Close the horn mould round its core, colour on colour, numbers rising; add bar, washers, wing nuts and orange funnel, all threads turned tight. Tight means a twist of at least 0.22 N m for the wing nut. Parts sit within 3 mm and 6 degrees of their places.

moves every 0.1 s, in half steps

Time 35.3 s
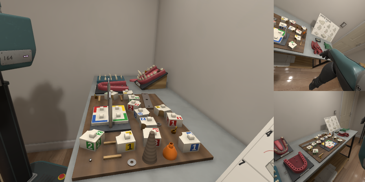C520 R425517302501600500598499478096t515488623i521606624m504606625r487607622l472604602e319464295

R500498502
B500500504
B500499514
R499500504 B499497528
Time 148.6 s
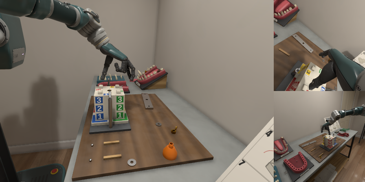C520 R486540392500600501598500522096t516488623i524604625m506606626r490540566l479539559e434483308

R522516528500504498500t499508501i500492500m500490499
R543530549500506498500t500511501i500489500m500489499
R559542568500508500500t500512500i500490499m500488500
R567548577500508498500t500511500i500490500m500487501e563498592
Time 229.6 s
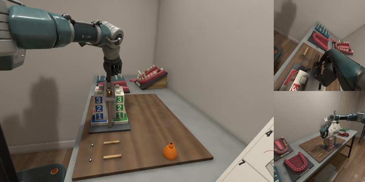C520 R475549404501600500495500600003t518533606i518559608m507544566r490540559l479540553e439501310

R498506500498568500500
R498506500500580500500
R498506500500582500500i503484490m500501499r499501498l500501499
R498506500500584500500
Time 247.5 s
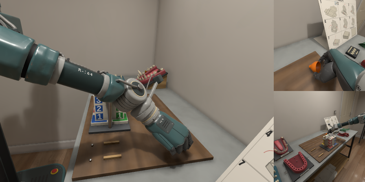C520 R540575339537584541573500432020t515521624i516570625m507543571r490540563l479539556e434503305

R482440513493496505500m500500497r500500497l500500498
R468428525486492510500t501512498m500500497r500500497l500500498
R452434539479488515500
R440446550475486520500m500500497r500501497l500501498
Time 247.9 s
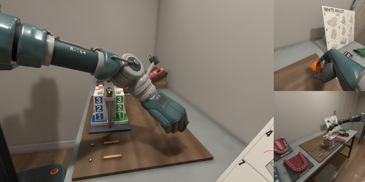C520 R533562343529589534577499436020t515521624i515570625m507543567r490540560l479539554e430499302

R433452557470484524500e505472507
R430452560468482523500m500500497l500501498e510470512
R428452560468482523500m500501498r499501499e512470514
R426452560466482523500e521470523
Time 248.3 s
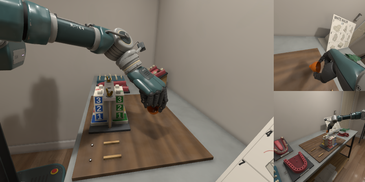C520 R520554353513598518583499445020t515521624i515570625m507544564r491541557l479540552e432493304

R426452560466482521500e526468530
R428452560465482519500m500501499r500501499l500501499e529462537
R428454560465482519500e532458545
R426454562465482519500
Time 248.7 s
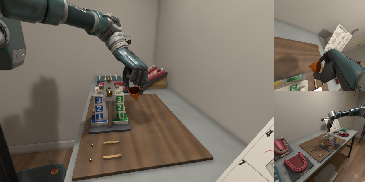C520 R502542366496599490591499458021t515521624i515570625m507545563r490542556l478541551e437484311

R426454562463482517500
R428456562463484515500
R433460557466484513500
R440470550470486510500e523458562
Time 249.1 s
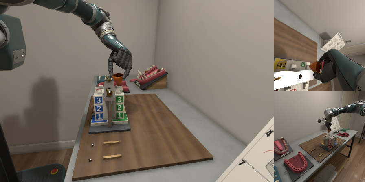C520 R488534376490593466595499469021t515521624i515570625m507545563r490542556l478542551e444475324

R452496539477490507500e520470556
R463522529481492505500e517482549
R479534515489496504500e511488534
R491528507e506494517
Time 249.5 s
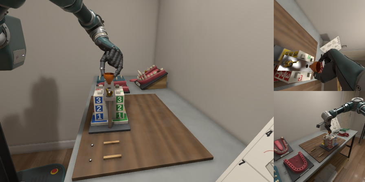C520 R479535383488586450597500477021t515521624i515570625m507545563r490542556l478542551e447470335

R496516501500500500500
hold
hold
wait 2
R498506500
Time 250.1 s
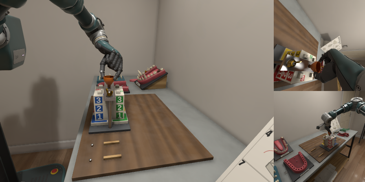C520 R479538383488586450597500477021t515521624i515570625m507545563r490542556l478542551e448470336

R500514498
R500518500
R498518502
R496512501
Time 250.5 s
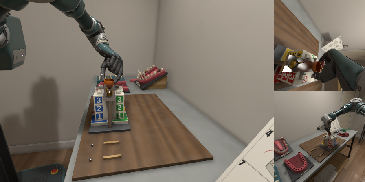C520 R479541383488586450597500477021t515521624i515570625m507545563r490542556l478542551e448472336

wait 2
Rt500506499i501494499
Rt500499500i500499500
Ri500501500
Rt500499500i500502500
Rt500498500i500502500
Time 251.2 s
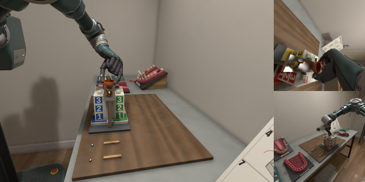C520 R479542383488586450597500477024t515520624i515572625m507545563r490542556l478542551e449472336

Rt500497500i500503500
R498498502t500492500i500508500m500499504r500500503l500499503
Rt500492500i500510500m500498507r500499504
Rm500498507r500497505l501498506
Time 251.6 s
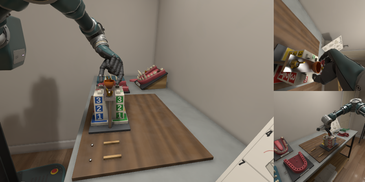C520 R479542383488586450597500477036t515512624i515581625m507544568r490541559l478541553e449472336

Rm500500506r500499505l501499503
Rm500500505r500500504
Rr500501503l500500502
Rr500500502
Rr500500502
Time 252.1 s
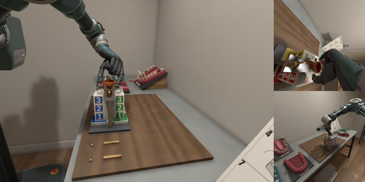C520 R479542383488586450597500477038t515510624i514583625m507543574r490541565l478539557e449472336

R498490502l500500502
R498472502
R496450499504500499500
R496434497513500496500
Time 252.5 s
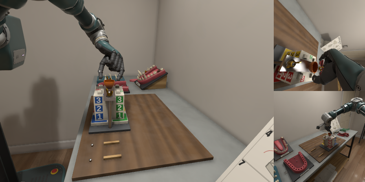C520 R479536383489586451597500477038t515510624i515583625m507543574r490540566l478539559e447470334

R496426497523500493500e465482450
R496428497531500493500e460490441
R496442497529500494500e466500446
R496460497521500495500
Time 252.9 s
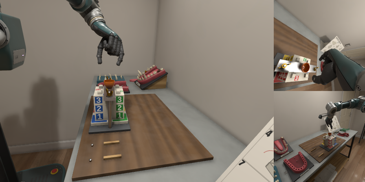C520 R479523383493594467597500477038t515510624i515583625m507543574r490540566l478539559e440468323

R498478502510500498500
R497490504504500499500
hold
hold
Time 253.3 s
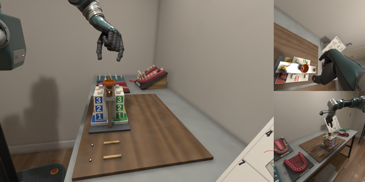C520 R479519383494597475597500477038t515510624i515583625m507543574r490540566l478539559e438468321

hold
hold
hold
hold
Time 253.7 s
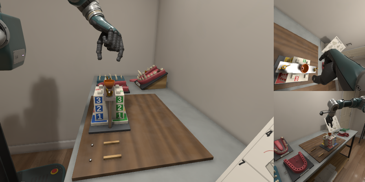C520 R479519383494597474597500477038t515510624i515583625m507543574r490540566l478539559e438468321

hold
hold
hold
hold
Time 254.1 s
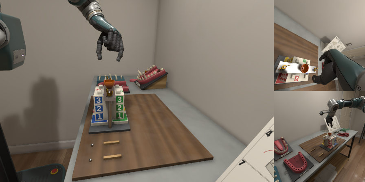C520 R479519383494596474597500477038t515510624i515583625m507543574r490540566l478539559e438468321

done
